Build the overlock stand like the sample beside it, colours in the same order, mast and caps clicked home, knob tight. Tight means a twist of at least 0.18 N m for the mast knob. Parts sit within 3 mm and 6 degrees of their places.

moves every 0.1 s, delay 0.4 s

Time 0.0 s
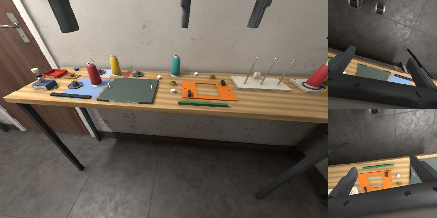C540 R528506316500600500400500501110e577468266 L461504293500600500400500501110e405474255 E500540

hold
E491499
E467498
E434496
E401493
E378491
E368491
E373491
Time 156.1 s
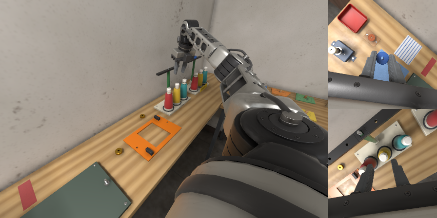C536 R525560420488597523589500546037e557531344 L377563227454588509519500598025e404516149 E448536

L516487499
L505495500500498500500
hold
hold
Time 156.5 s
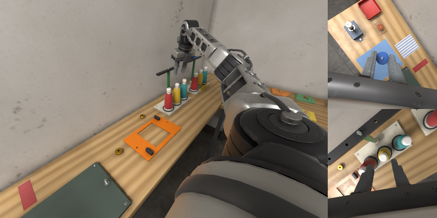C536 R525561420488597523589500546037e557531344 L393550226453588498495500600025e404505156 E448536

hold
B500500497
B500500491
B500500483
B500500476
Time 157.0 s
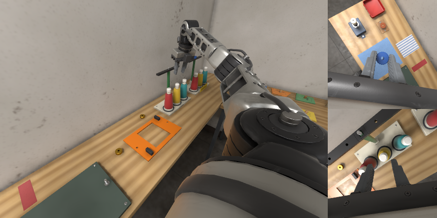C536 R525561420488597523589500546037e557531344 L397547226453588495489500599025e404502159 E448536

R501500500 B500500469
B500500463
R501500500 B500500457
L500500501 B500500451
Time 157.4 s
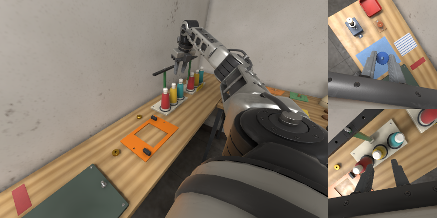C536 R525561420488597523589500546037e556531345 L397547226453588495489500599025e405502158 E448536

R501500500 B500500445
B500500440
B500500435
B500500431
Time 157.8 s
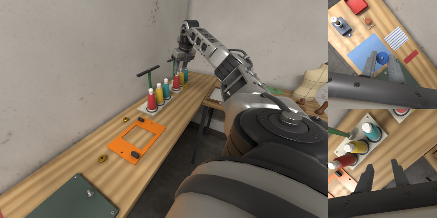C536 R526560420488597523589500546037e555531345 L397547226453588495489500599025e406502157 E448536

R501501500 B500500427
B500500424
L501500501 B500500422
B500500420
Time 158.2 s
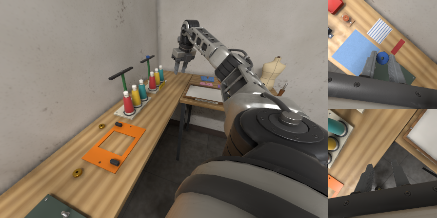C536 R526560420488597523589500546037e557531344 L397547226453588495489500599025e404502159 E448536

L500500500 B500500418
B500500416
B500500416
B500500416
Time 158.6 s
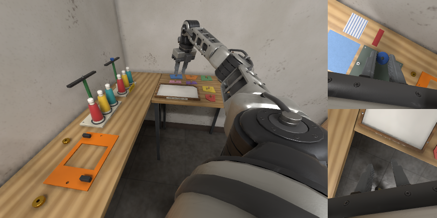C536 R526561420488597523589500546037e554531345 L397547226453588495489500599025e406501156 E448536

B500500417
B500500419
B500500421
B500500423
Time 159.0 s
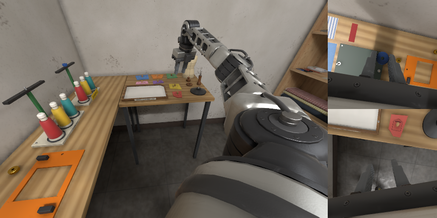C536 R526561420488597523589500546037e553531345 L397547226453588495489500599025e406501156 E448536

B500500426
B500500430
B500500434
B500500438
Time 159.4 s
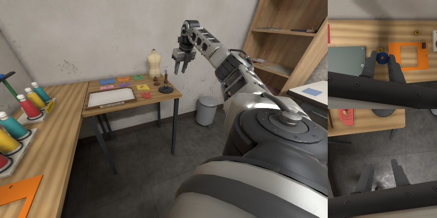C536 R526561420488597523589500546037e554531345 L397547226453588495489500599025e406501156 E448536

B500500443
R499500500 B500500449
L500500499 B500500455
B500500460
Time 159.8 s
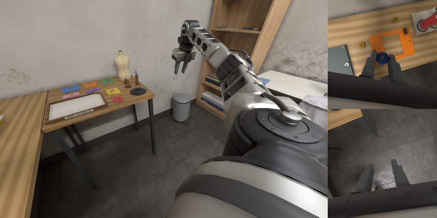C536 R526561420488597523589500546037e554531345 L397547226453588495489500599025e406501157 E448536

B500500467
R499499500 B500500474
B500500481
B500500487
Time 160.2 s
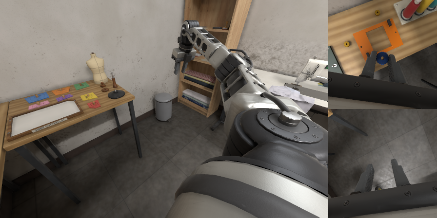C536 R526561420488597523589500546037e555531345 L397547226453588495489500599025e405502158 E448536

R499501500 L500500499
B506500503
B518500514
B532501525
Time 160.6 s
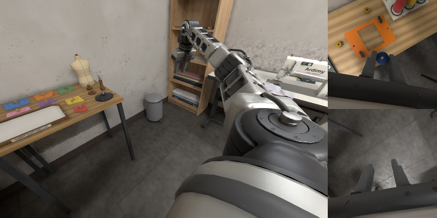C536 R525560420488597523589500546037e557531344 L397547226453588495489500599025e404502159 E448536

R497501501 B545502535
R497500500 L498501500500499499500 B554502542
L499501499 B559502546
B559502547
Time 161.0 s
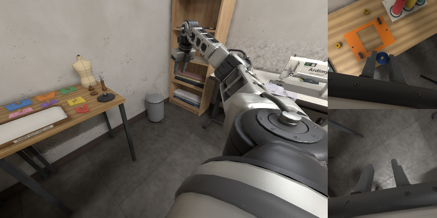C536 R525561420487596523589500546037e559531343 L397547226453588495489500599025e405502159 E448536

B555502544
B547502538
B537502529
L501499500 B524501519
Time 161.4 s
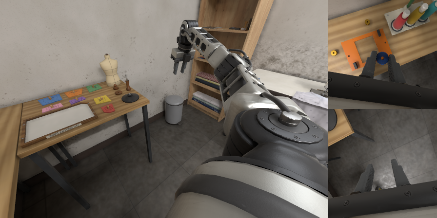C536 R525561420488597523589500547037e561531341 L397547225454588495488500599025e406502158 E448536

R502499500
R504499500 L502499500
R504499499
hold
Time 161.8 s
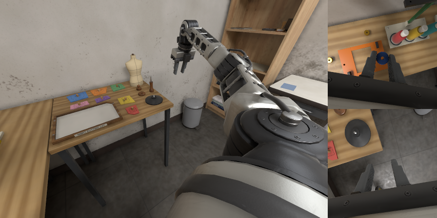C536 R525561420488597523589500546037e559531343 L397547225454589495488500599025e405502158 E448536

hold
hold
hold
E506499
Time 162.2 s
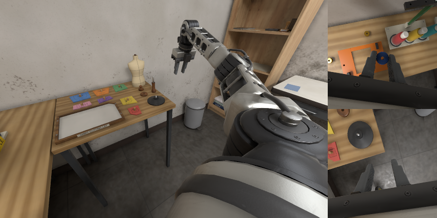C536 R525561420488597523589500546037e557531344 L397547226454588495488500599025e404502159 E448536

E525497
E553493
E584489
E613486
E636483
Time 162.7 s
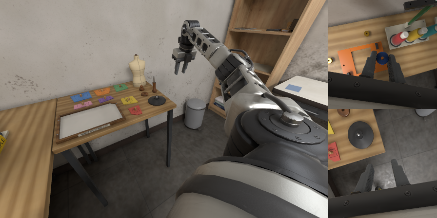C536 R528561420488597523589500545037e558531343 L397547227454588495489500599025e403502160 E449536

E652481
E659480
E657480
E646481
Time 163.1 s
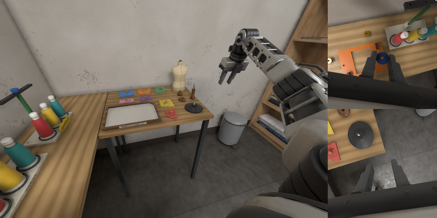C534 R596562398497597526600500510037e597532315 L404548265455588512526500597025e386503201 E470533

E627484
E600487
E568491
hold
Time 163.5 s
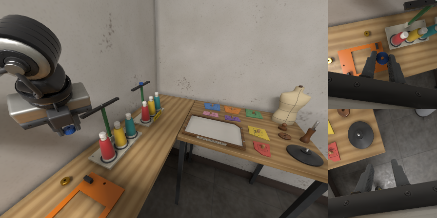C529 R683564301514597522584500445037e631534236 L450550319473588538581500559025e395505280 E509528

hold
hold
hold
hold
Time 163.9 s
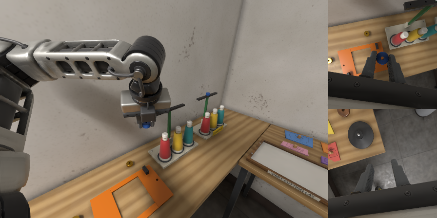C526 R697565220522597514554500416037e624536182 L493551332491588546598500520025e427506319 E533525

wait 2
L506495514500505500500
L513491529500510500500
L518494542500514500500
L522499549501517500500
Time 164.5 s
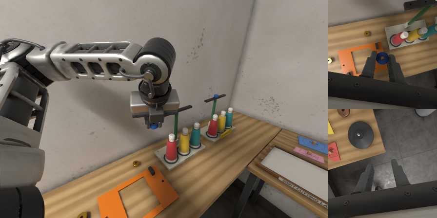C525 R697565214522597513551500414037e623536179 L496551332492588546599500517025e430506321 E535525

L524503555501519499500e508506506
L526507557501520499500
L526509557501519500500
L524511554501519500500
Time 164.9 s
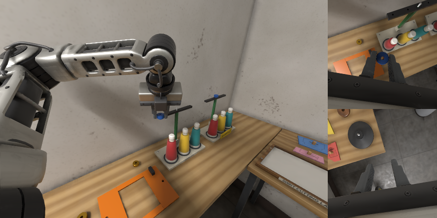C525 R697565214522597513551500414037e623536179 L502549346499589546600500501025e431508323 E535525

L521510546501516499500
L516507535501513499500
L510504520
hold
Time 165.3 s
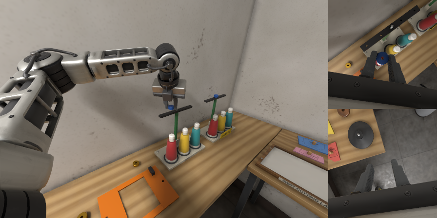C525 R697565214522597513551500414037e623536179 L513552370512589544596500473025e436511326 E535525

hold
hold
hold
L500500500500501500500
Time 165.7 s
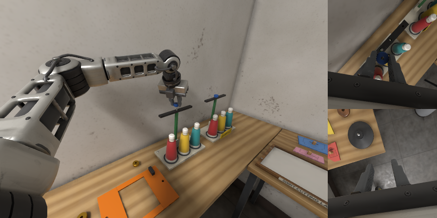C525 R697565214522597513551500414037e623536178 L519555383519588543591500458025e443514329 E535525

L501500503
L503502510
L504504512
L503505509
L501506504
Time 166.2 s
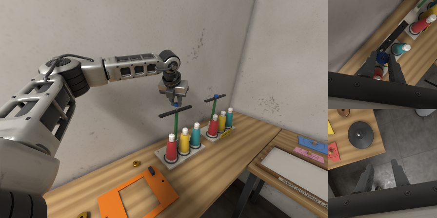C525 R697565214522597513551500414037e623536179 L519555383520588543591500458025e443514329 E535525

L500507501
L500507500
L500507500e500499500
L500506500
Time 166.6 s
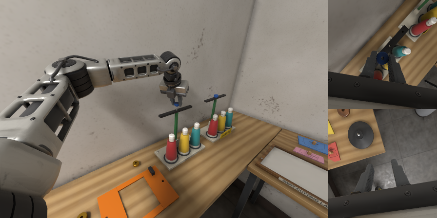C525 R697565214522597513551500414037e623536179 L520557387520588542591500458025e445515330 E535525

hold
hold
hold
L500501500
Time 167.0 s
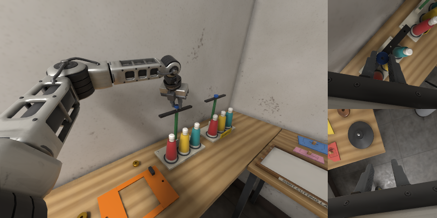C525 R697565214522597513551500414037e623536179 L520560387520588543591500458025e445516330 E535525

L500502500500500500510
L500501500500500500507
hold
hold
L500500500499500500500
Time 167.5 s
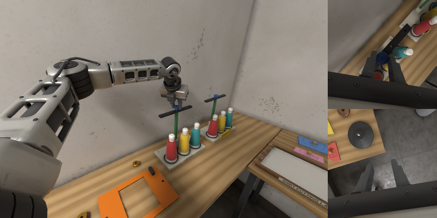C525 R697565214522597513551500414037e623536179 L520561387520588543591500458025e445516330 E535525

L500501500494500503500
L500502500488500506500
L500502500485500507500
L500501499485500507500
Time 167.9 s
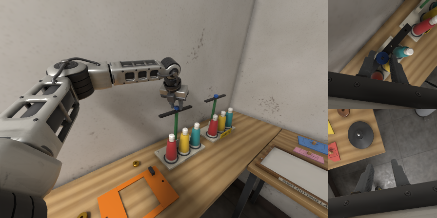C525 R697565214522597513551500414037e623536179 L520561387520588543591500458032e445516331 E535525

L500501499486500507500
L500501499486500507500
L500500500485500507500
L500500500486500506500
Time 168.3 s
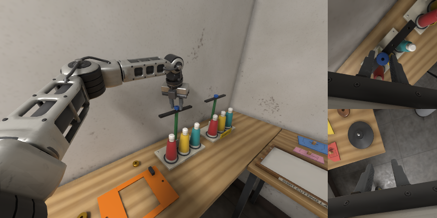C525 R697565214522597513551500414037e623536179 L520562387512596526591500458032e453516331 E535525

L500500499492500504500
hold
hold
hold
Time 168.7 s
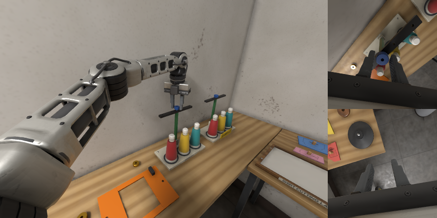C525 R697565214522597513551500414037e623536178 L520562387502600504590500457032e469517332 E535525

hold
hold
L500500501500525500488
L500500500500550500500
L500500500500559500500
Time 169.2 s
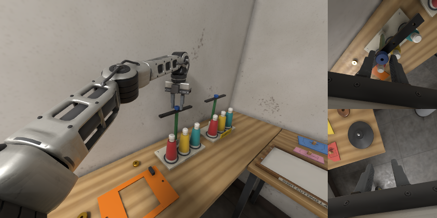C525 R697565214522597513551500414037e623536178 L520562387500600500590500457032e476518330 E535525

L499500500499559500500
L500500500500559500500
L500500500500560500494
L499500501500560500500
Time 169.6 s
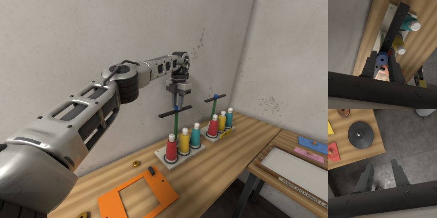C525 R697565214522597513551500414037e623536179 L520562387499600500561500421025e476518331 E535525

L499500501500560500500
L499500501500560500500
L499500501500560500500
L500500501500559500500
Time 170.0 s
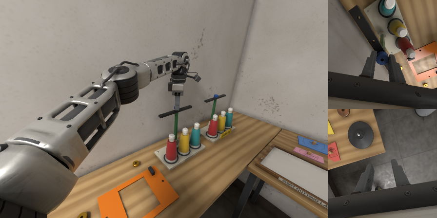C525 R697565214522597513551500414037e623536179 L520562387499600500488500401025e476519331 E535525

L500500501500559500500
L500500502500560500500
L500500502500552500510
L500500502500510500506
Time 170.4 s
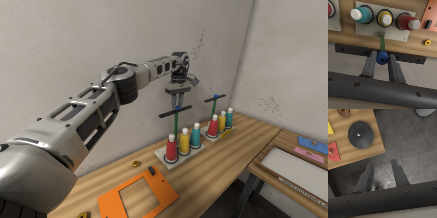C525 R697565214522597513551500414037e623536179 L520562386500600500409500458025e475519331 E535525

L500500502500465500500
L501500500500444500500
L501500499501441500500e499496500
L500500500500441500500
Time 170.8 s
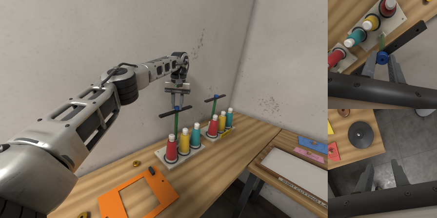C525 R697565214522597513551500414037e623536179 L520562387500600500405500531035e475520331 E535525

L499500500500440500500
L500500500500440500500
L500499500500440500500
L500499500500440500500
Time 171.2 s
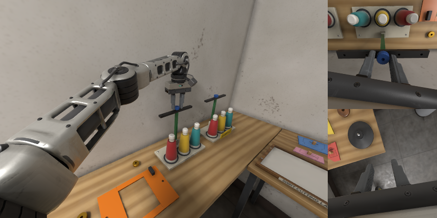C525 R697565214522597513551500414037e623536179 L520562387500600500411500454031e476519331 E535525

L500500500500440500500
L500500500500441500500
L500500500500441500500
L500500500500440500500
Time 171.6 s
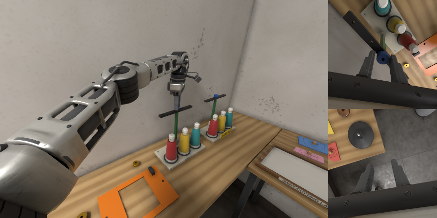C525 R697565214522597513551500414037e623536179 L520561387500600500481500402031e476519331 E535525

L500500500500448500489
L500500500500490500500
L500500500500535500500
L500500500500556500500
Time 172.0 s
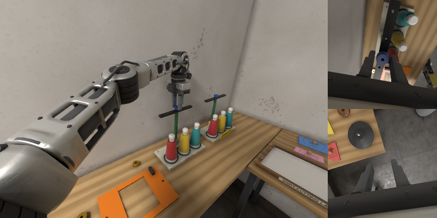C525 R697565214522597513551500414037e623536179 L520561387500600500565500424031e476519331 E535525

L500500500500559500494
L500500500500559500500
L499500500500560500500
L499500501500560500500e499497499
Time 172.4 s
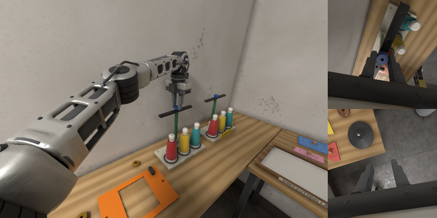C525 R697565214522597513551500414037e623536179 L520561387500600500561500421025e476519331 E535525

L500500501500560500500
L500500501500560500500
L500500501500560500500
L500500501500560500500
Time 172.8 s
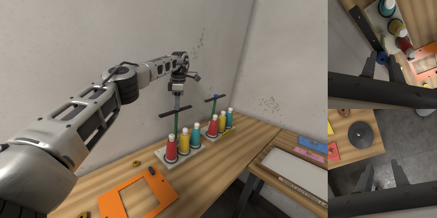C525 R697565214522597513551500414037e623536179 L520562387500600500476500403025e476519331 E535525

L500500501500559500500
L500500501500559500500
L500500501500552500510
L500500501500511500506
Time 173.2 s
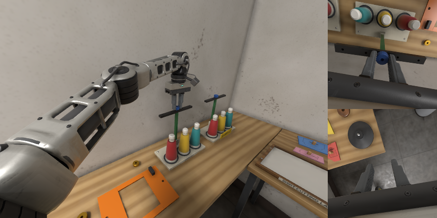C525 R697565214522597513551500414037e623536179 L520562387500600500409500458025e476519331 E535525

L500500501500466500500
L501500500500444500500
L501500500501440500500
L500500500500440500500
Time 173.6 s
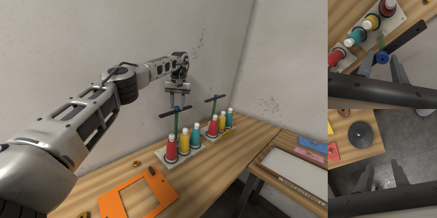C525 R697565214522597513551500414037e623536179 L520562387500600500405500532033e476519331 E535525

L499500500500440500500
L500500500500440500500
L500500500500440500500
L500500500500441500500
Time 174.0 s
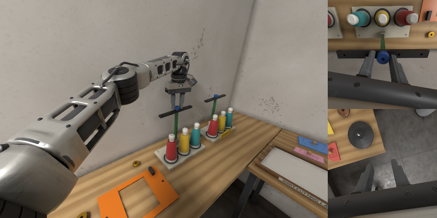C525 R697565214522597513551500414037e623536179 L520562387500600500412500453031e476519331 E535525

L500500500500441500500
L501500500500440500500
L500500500500440500500e500495499
L500500500500440500500
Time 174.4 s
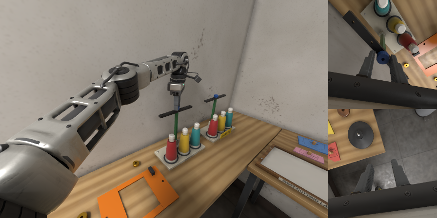C525 R697565214522597513551500414037e623536179 L520562387500600500481500402031e476519331 E535525

L500499500500448500489
L500500500500490500500
L500500500500535500500
L500500500500556500500
